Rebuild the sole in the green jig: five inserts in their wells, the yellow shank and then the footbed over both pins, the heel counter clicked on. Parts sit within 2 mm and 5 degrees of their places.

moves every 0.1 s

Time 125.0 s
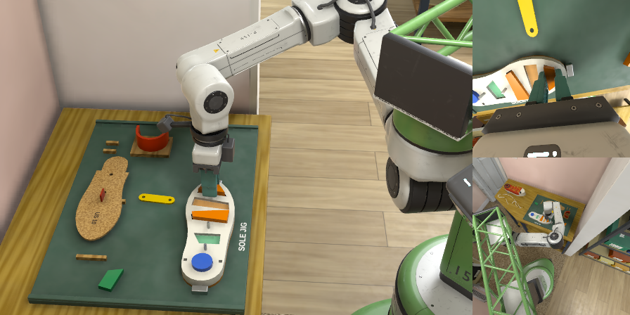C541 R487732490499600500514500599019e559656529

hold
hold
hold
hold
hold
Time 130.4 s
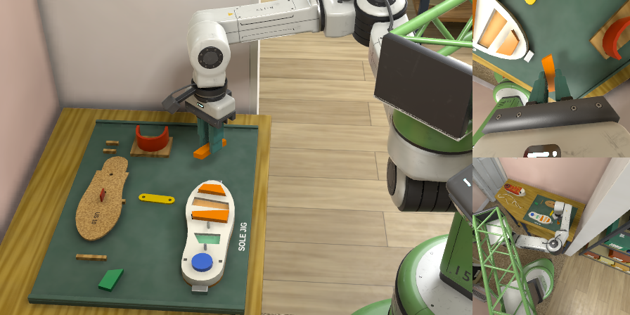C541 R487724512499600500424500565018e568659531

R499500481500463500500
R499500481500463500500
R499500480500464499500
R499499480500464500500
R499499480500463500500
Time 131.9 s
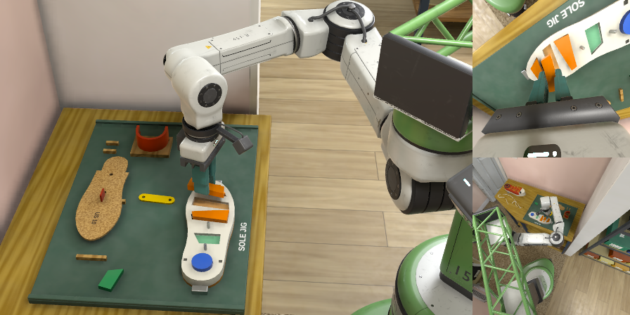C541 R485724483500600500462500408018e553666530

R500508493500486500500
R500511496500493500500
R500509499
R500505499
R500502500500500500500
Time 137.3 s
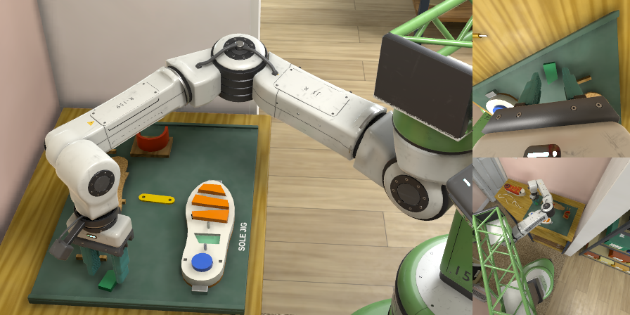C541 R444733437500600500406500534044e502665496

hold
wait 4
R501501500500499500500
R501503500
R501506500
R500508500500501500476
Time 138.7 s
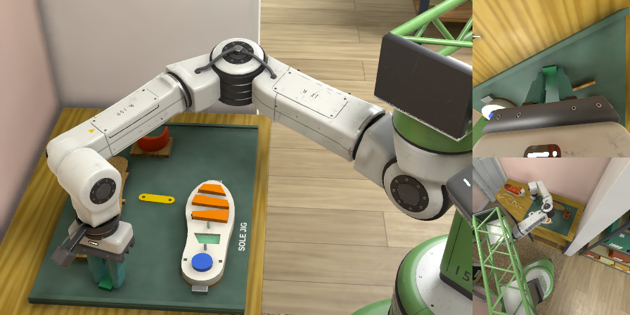C541 R444736437500600500406500534026e501667496

hold
hold
R500500500500500500496
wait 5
R501499501500498500500
R503497502500496500500
R508493504500490501500
R514489506500484501500
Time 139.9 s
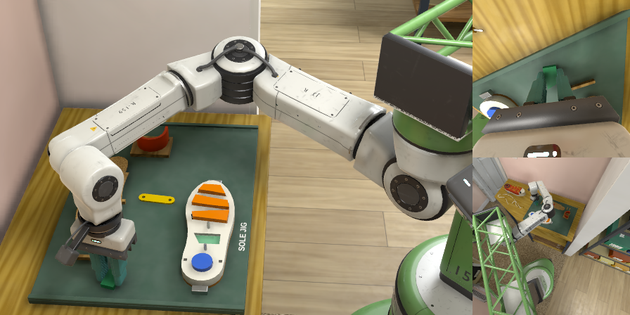C541 R446735437500600500404500527024e502666497

R520484510500476500500
R525480512500470499500
R528478514500466499500
R529477514500465500500
R528479514500464500500
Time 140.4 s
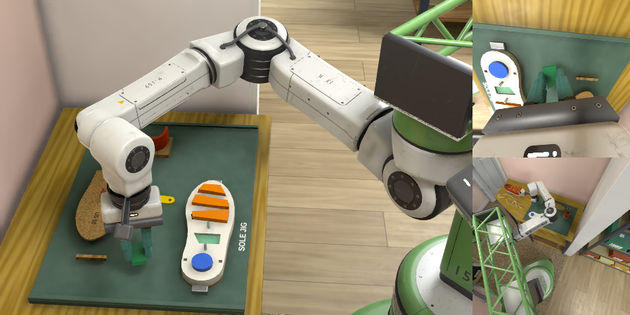C541 R459725443499600500403499474024e512661507

R529482514500464499500
R529487514500465499500
R529491514500465500500
R528496514500464500500
R528500514501464500500
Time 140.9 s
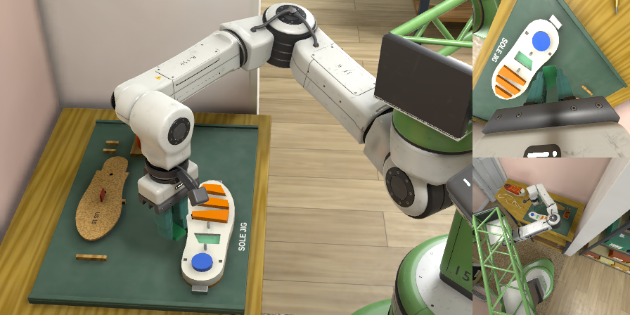C541 R474719451500600499439499421024e525661516

R528505514501465500500
R526510513500467500500
R522515510500473499500
R517518507500480499500
R510518505500488500500
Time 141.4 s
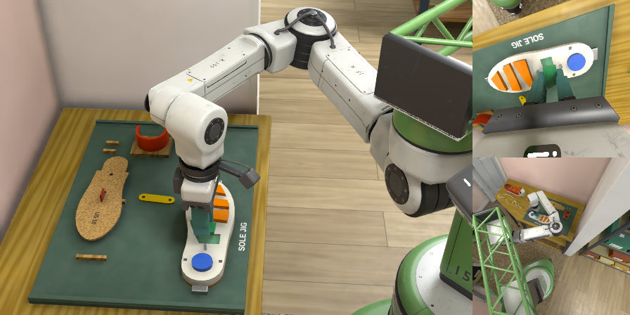C541 R485724456500600500484500401024e535667523

R505514503500494500500
R502509501
R500505500500499500500
hold
hold
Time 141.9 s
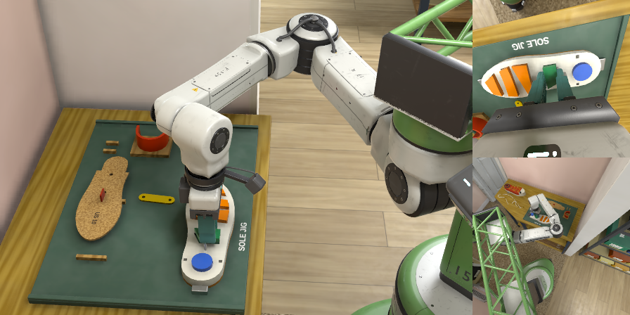C541 R487730457500600500493500400024e536670524

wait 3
R500500500
R500501500
R500502500
R500503500
R500503500
R500504500
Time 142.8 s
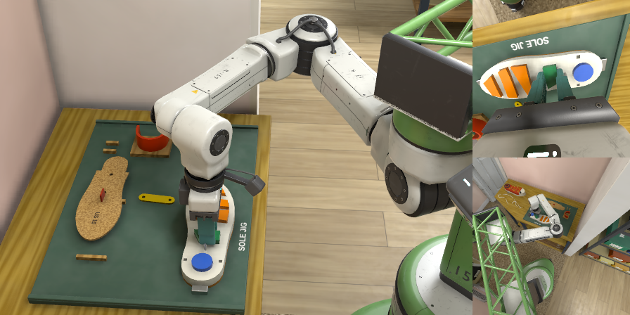C541 R487731457500600500493500400024e536671524

R500504500
R500503500
R500502500
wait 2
R500500500500500500510
R500500500500500500503
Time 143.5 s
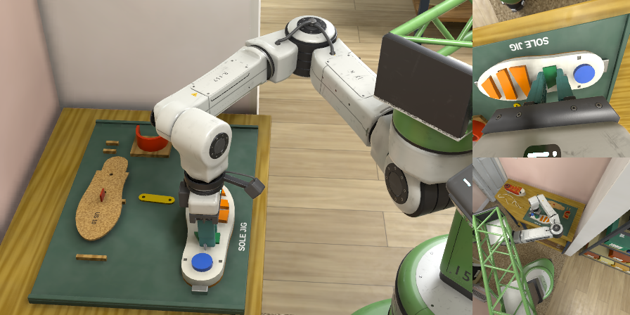C541 R487732457501600500493500400024e535671524

R500499500
R500496500
R500490501500500500512
R499480501
R496477505500501500500
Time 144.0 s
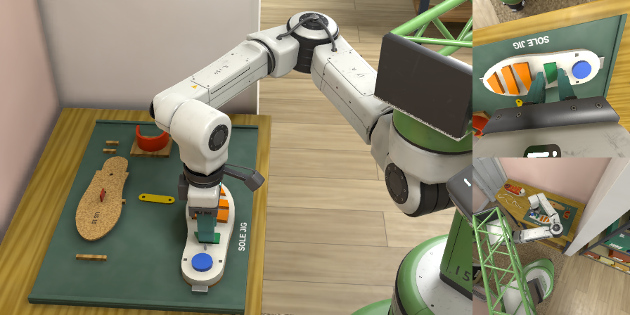C541 R487727458501600500493500400027e536669524

R490483511
R484489520500502500500
R476495528500503500500
R470499535500503500500
R467502539500503500500
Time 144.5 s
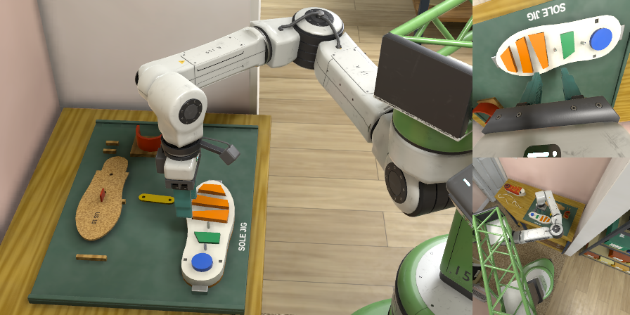C541 R475723471501600499489499401040e538667525

R467505539501503500500
R468509538501504501500
R472513532
R478517525500502501500
R485518516
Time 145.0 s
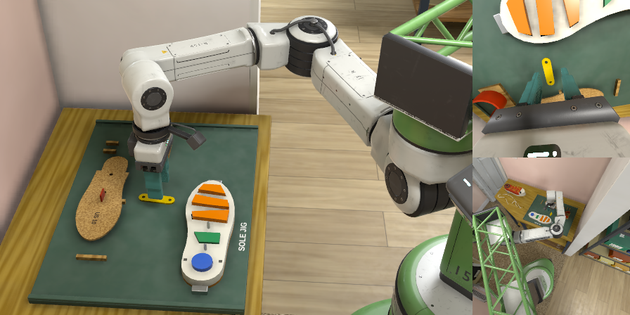C541 R462729487500600500484500401040e536671524

R493516509500501500500
R497510503
R499506501
hold
R501501500
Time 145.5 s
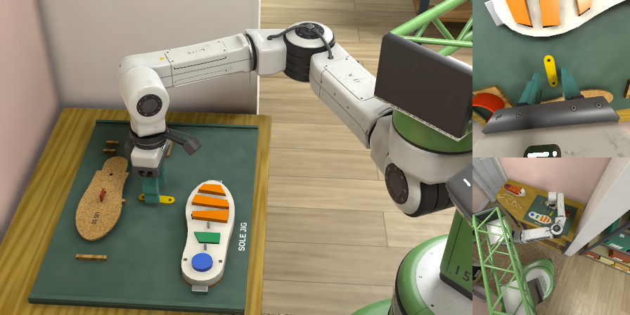C541 R460734489501600500483500401040e535674524

hold
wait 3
R500501500
R500502499
R500506499
R500508500500500500476
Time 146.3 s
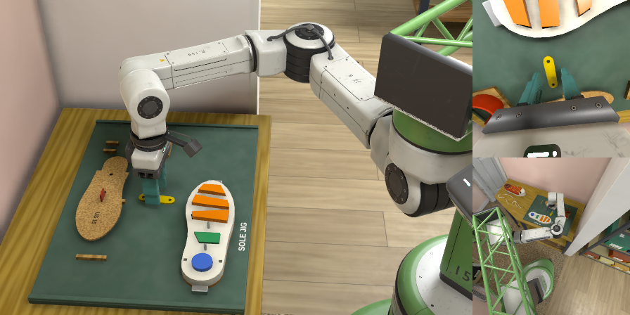C541 R460735489500600500483500401040e535675524

R500508500
R500505500
R500503500
hold
hold
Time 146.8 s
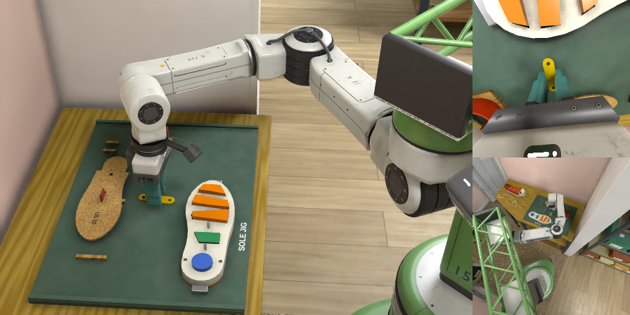C541 R460738489500600500483500401020e535676524

hold
hold
R501500500500500500496
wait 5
R500497500
R500493500
R501485498500503500500
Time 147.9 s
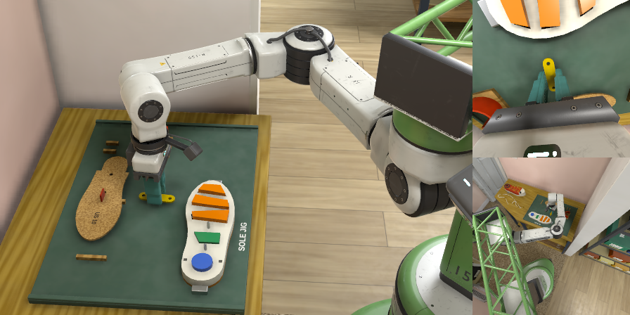C541 R460736489501600500483500402019e535676524

R504477496500506500500
R508471491500512500500
R512472486500519500500
R516479480500526500500
R519487477500531500500
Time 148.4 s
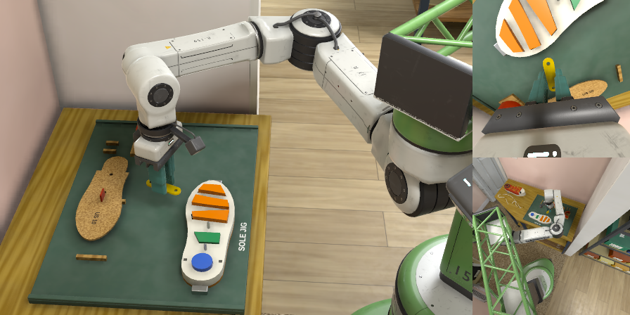C541 R466724482500600500452500412019e537668525

R521494475500533499500
R522498474499534499500
R522499474499535500500
R522500474500535500500
R521500474500535500500
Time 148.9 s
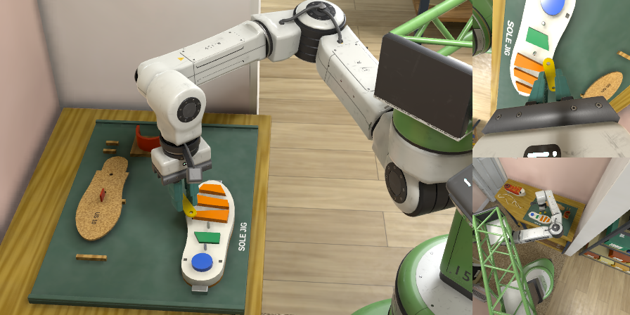C541 R477723468500600500410500456019e538663524

R521501475499534500500
R520502477499532500500
R517504480499528499500
R513506485500521499500
R508507490500513500500
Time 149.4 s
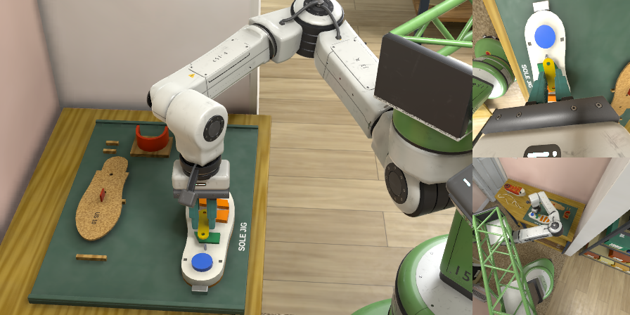C541 R486725458500600500400500503019e537660523

R504507495500507500500
R502506498
R500504499
R500502500
hold
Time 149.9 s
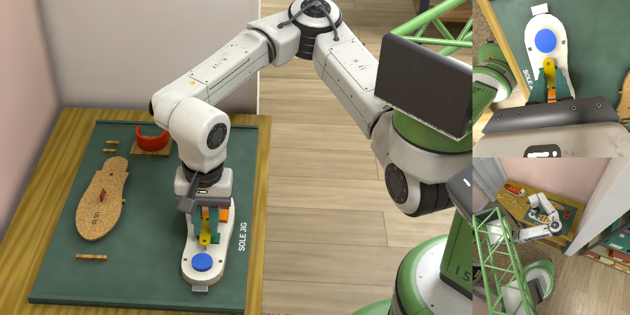C541 R486727457500600500400500507019e536661523

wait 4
R500500500
R500501500
R500502500
R500503500
R500504500
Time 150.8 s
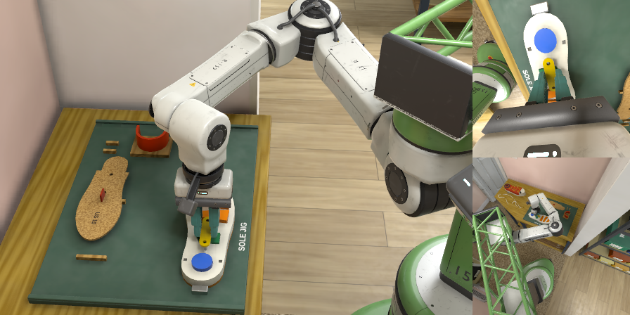C541 R486728457500600500400500507019e536661523

R500504500
R500504500
R500505500
R500505500
R500505500
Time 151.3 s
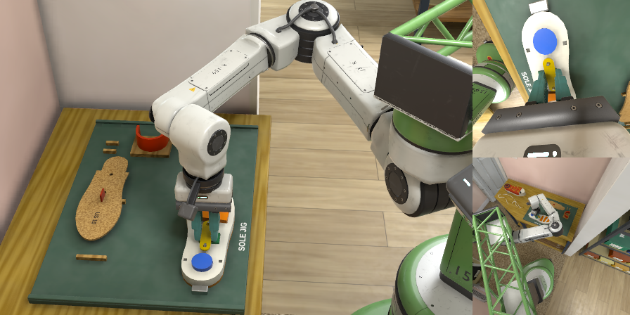C541 R486731457500600500400500507019e536662523

hold
hold
hold
R500500500500500500510
R500500500500500500509
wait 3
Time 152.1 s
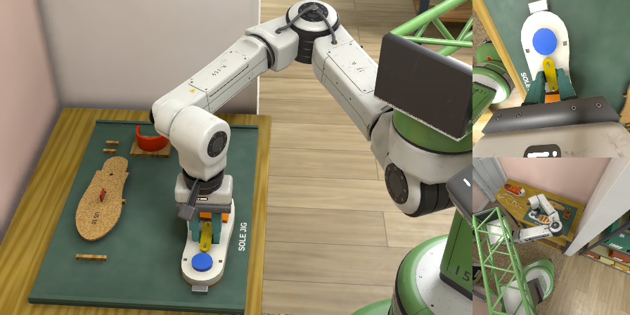C541 R486731457500600500400500507028e535663523

hold
R500499500
R500496500
R499489501
R496482503
R488480507
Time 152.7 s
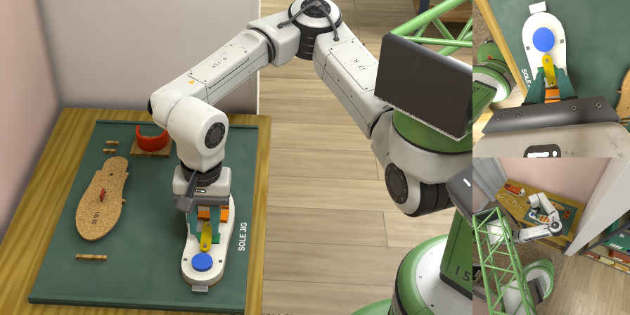C541 R485726458500600500400500507028e536661523

R477483512
R468490517500501500500
R460496522
R455499525
R452500526500501500500
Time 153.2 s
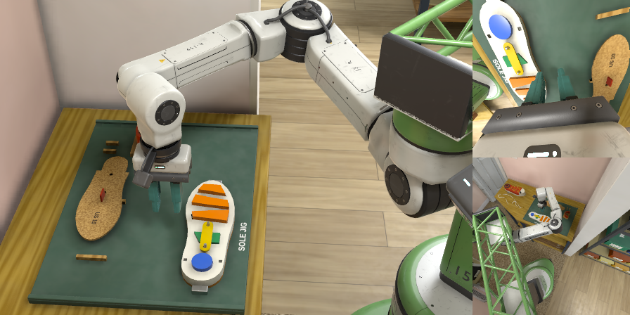C541 R466722469501600499400501508028e532660521

R452500527
R452500527500501501500
R453502526
R454504525501501501500
R460506522
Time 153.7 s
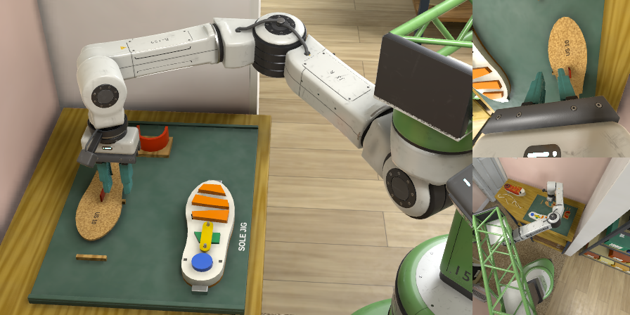C541 R442723482500600499401501510028e520664514

R468507517
R479508511
R488507506
R495505502
R498503501
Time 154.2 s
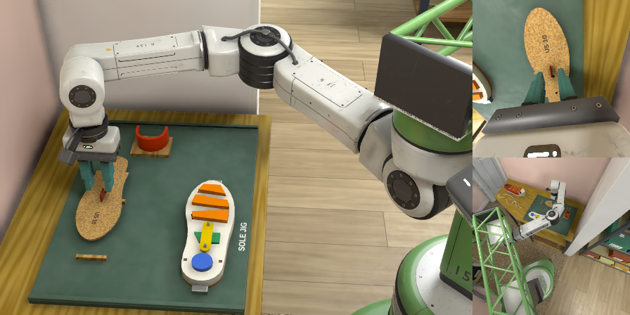C541 R434727487500600500401500510028e513667509

hold
hold
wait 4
R501501500
R501502500
R501506500
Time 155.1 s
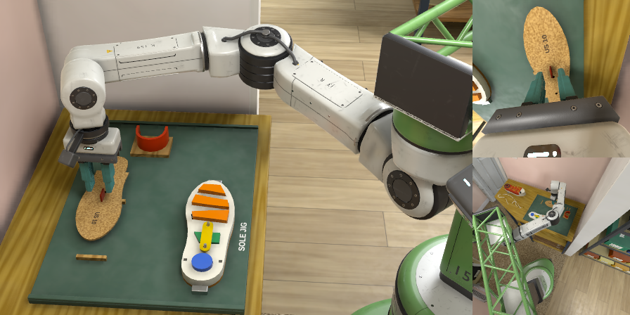C541 R434728487500600500401500510028e514668509

R500509500
R500512500
R500512499500501500472
R500510499
R500506500500500500500
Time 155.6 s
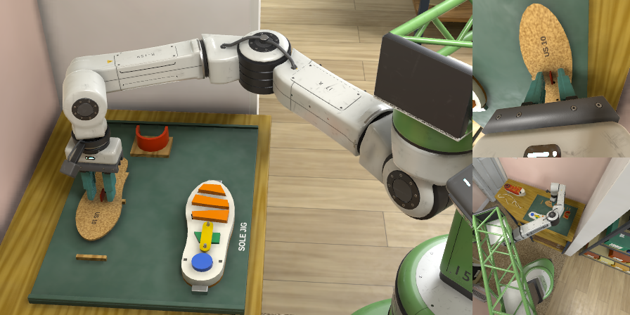C541 R434733487500600500401500511025e513671510

R500503501
hold
hold
hold
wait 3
R501496500
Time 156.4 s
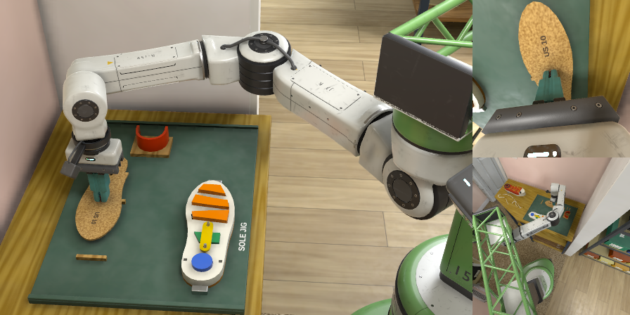C541 R434734487500600500401500511003e513671510

R501492499500502500500
R504483499500507500500
R507475498500512500500
R513473496499520500500
R517477494499528500500
